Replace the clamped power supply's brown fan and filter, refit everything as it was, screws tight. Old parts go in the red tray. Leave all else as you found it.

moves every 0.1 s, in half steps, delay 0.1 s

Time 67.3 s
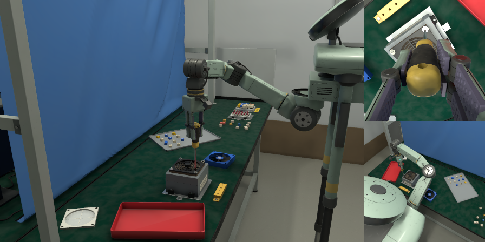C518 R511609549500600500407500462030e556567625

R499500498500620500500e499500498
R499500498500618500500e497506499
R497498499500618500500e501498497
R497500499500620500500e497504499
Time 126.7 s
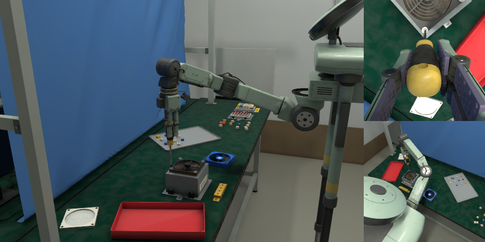C518 R486610558500600500548500412030e548580617

R502484506500532500500
R506486511498566501500
R505492515500592500500
R505498515500606500500
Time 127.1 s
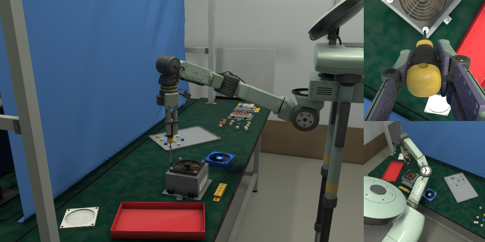C518 R487608560500600500517500401030e549577618

R505498515500612500500
R506498517500612500500
R508500516499614498500
R508500516500614500500
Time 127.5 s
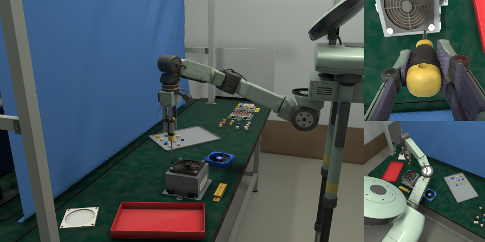C518 R488607563500600500438500421030e551575621

R506498517500614500500
R506500517500612500500
R506500517500614500500
R506498517500614500500
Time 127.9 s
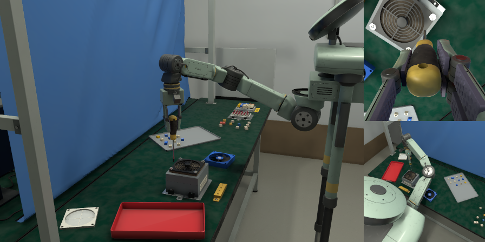C518 R489608567500600500400500494030e554571625

R508498516500614500500
R508500516500614500500
R506500517500612500500e513488515
R506498517500614500500e511494515
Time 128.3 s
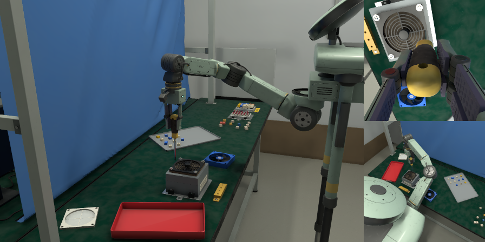C518 R491608570500600500429500570030e557567628

R505500515500614500500e510492511
R505500515500612500500e507502515
R508500516500616500500e509498516
R508500516500612500500e507504515
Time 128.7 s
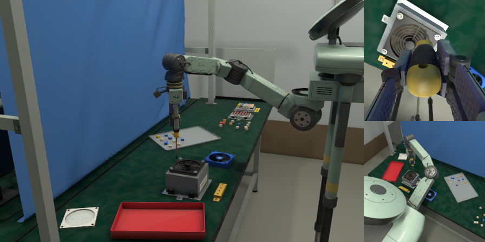C518 R492607574500600500506500600030e559567631

R506498517500612500500e506500513
R506500517500616500500e504504513
R506498517500616500500e506502513
R506500517500614500500e508498512
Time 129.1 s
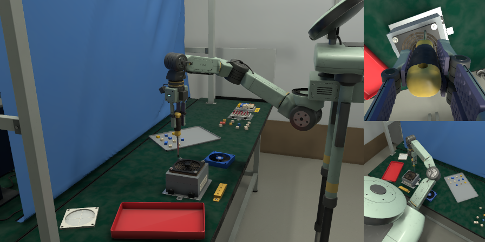C518 R493607577500600500579500562030e561567634

R506498517499612498500e506502513
R508500516499610498500e510496511
R505506515500594500500e514488510
R503510509500576500500
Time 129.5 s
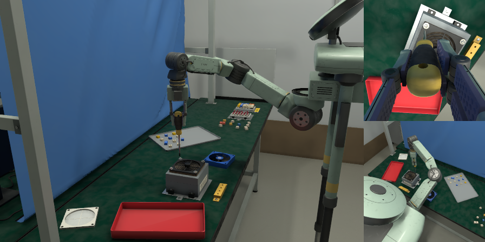C518 R495608581500600500599500485030e563566637

R502508506500544500500
R501502502500514500500
hold
hold
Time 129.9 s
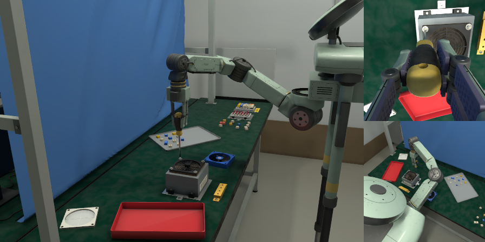C518 R495609582500600500591500459030e564565637

R503504501
R503508501
R503510501
R500508500500492500500
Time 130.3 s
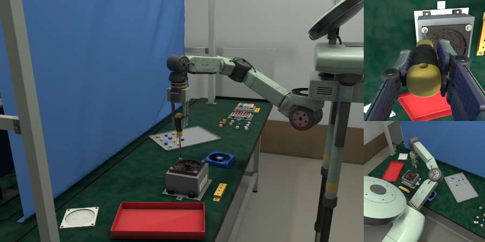C518 R495610582500600500591500459030e565566638

R500506500500454500500
R499504498502410499500
R499504498502386499500
R499504498500382500500
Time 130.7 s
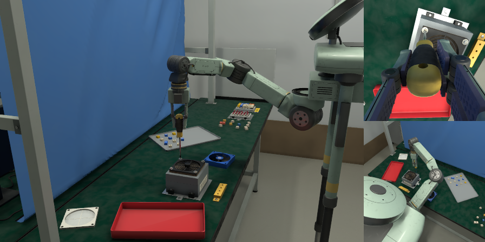C518 R495611582500600500599500512030e563569639

R500504500499382498500
R500504500500382500500
R502504499500382500500
R502504499500382500500e486532503
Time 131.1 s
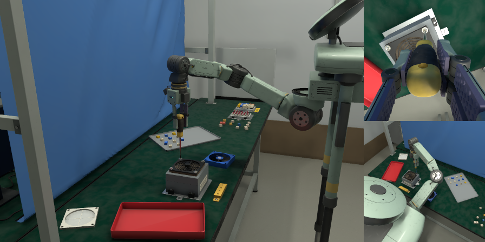C518 R495611582499600500555500583030e561574640

R502504499502382499500
R500504500501384497500
R500504500499382498500e500500500
R503504501500382500500
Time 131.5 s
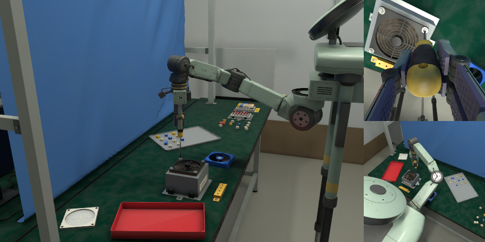C518 R495611582500600500472500596030e559578639

R503504501500384500500
R501504502502384499500e502496499
R501504502501384497500
R501504502500382500500
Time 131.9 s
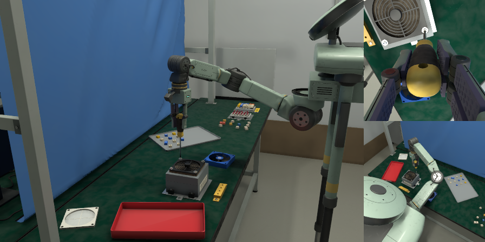C518 R496611582500600500409500541030e559578640

R501504502502384499500e503496501
R501504502502382499500
R501504502502382499500
R499504503501386497500e502496499
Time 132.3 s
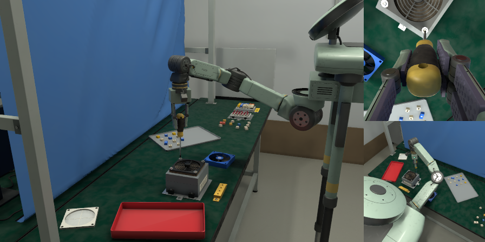C518 R496611582499600500409499459030e559579640

R499504503501382497500
R499504503500382500500
R498504501502384499500e499498498
R498504501502386499500e503488497
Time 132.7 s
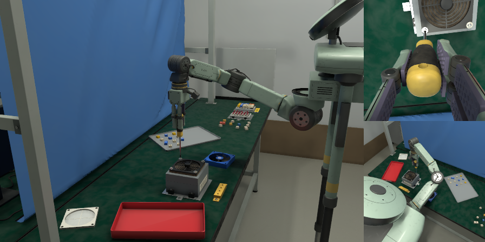C518 R496611582500600500473500404030e559578640

R498504501502384499500
R498504501500392500500
R498504501499430498500
hold
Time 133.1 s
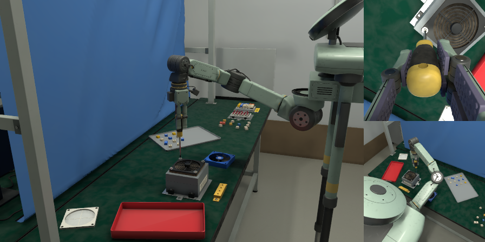C518 R495611582500600500543500410030e558580640

R500504500502496499500
hold
R500502500
R500496500
R500492500500508500500
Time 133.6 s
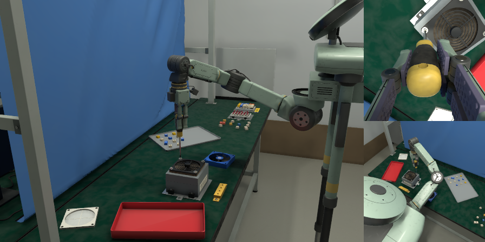C518 R496610582500600500545500411030e558580640

R502490499500550500500
R502494499500594500500
R502498499500618500500
R500500500500620500500
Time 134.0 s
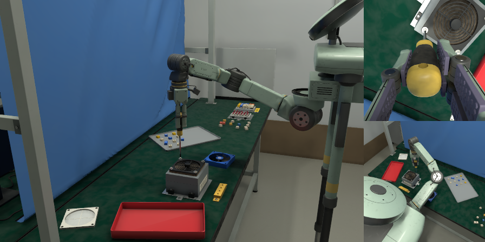C518 R496609582500600500500500400030e560576640

R500498500498618501500
R502500499500620500500
R501500497500622500500
R499500498500618500500
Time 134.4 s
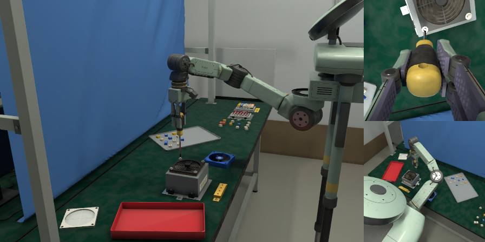C518 R496609582500600500422500438030e562571639

R499498498498618501500
R500498500498618501500e506488500
R500500500500620500500
R499500498500620500500e497502499
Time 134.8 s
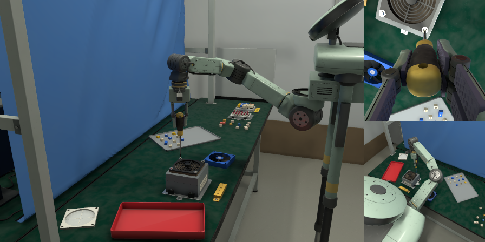C518 R496609582500600500402500521030e564567638

R499498498500618500500
R497500499500620500500e497502499
R498498501500618500500e497502499
R498500501500620500500e496508499
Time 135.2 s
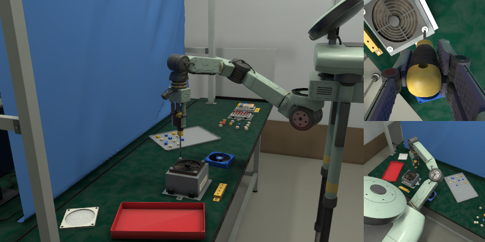C518 R495609582500600500454500589030e563568638

R498500501500622500500e500502500
R500500500500622500500e501496497
R500498500500620500500e500500500
R499498503500618500500
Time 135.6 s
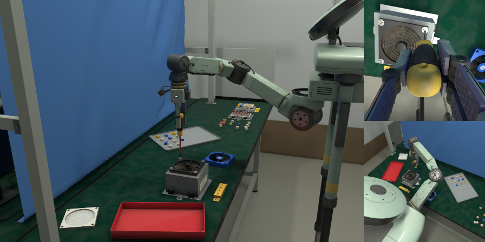C518 R495609582500600500540500592030e563568638

R499500503500620500500e498504501
R501500502500610500500
R500508500500570500500
R500510500500518500500
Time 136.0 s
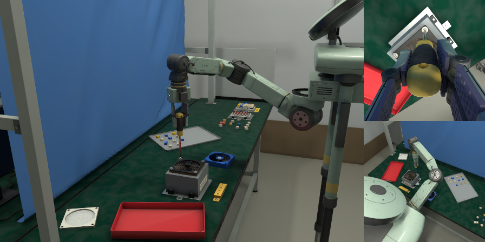C518 R495610582500600500594500533030e564567638

R500508500500456500500
R500504500500406500500
R499504498500384500500
R501504497500378500500
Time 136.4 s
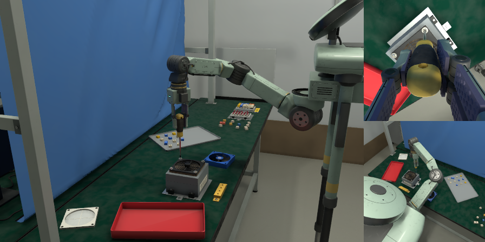C518 R495610582500600500574500568030e562571639

R502504499500378500500
R502504499500380500500
R500504500499380498500
R500504500499378498500
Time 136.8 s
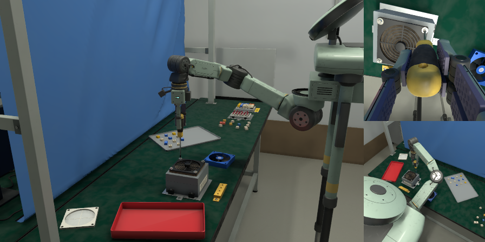C518 R496610582499600500495500600030e560576639

R502504499500378500500
R503504501500376500500e499506504
R501504502499378498500e503496503
R501504502500378500500
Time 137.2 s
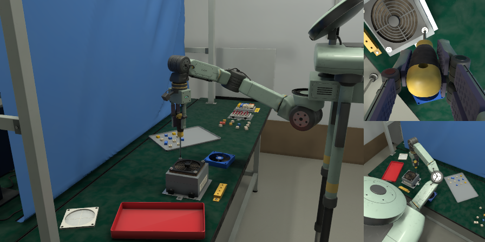C518 R496610582500600500418500557030e559577640

R502504499502382499500e503500501
R500504500502378499500e502496499
R501504502500378500500
R499504503499380498500e501504502
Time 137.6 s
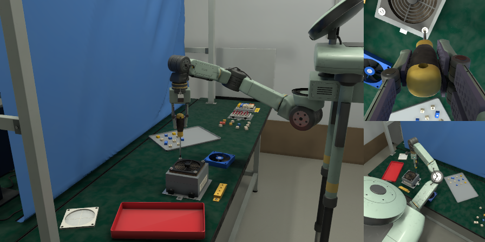C518 R496610582499600500404499473030e559578640

R499504503499378498500e502498499
R500504500502382499500
R500504500502380499500e500500500
R498504501499378498500e499496498
